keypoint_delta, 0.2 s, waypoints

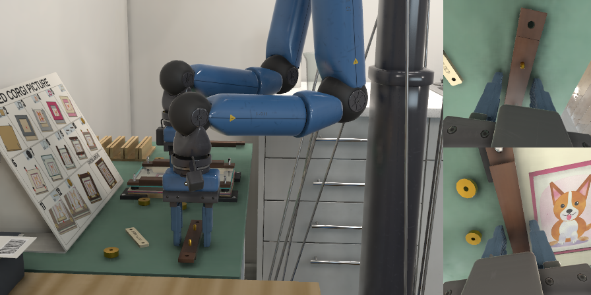R -94 375 1277, 0 100 0, 7 0 100, 36. L -51 404 1005, 0 100 0, 100 0 -7, 42. Base. Camera 418, 0 23 97, 100 0 0

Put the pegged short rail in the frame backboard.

R500500500500500500500500500 L500499500474501502526500498 B500500500
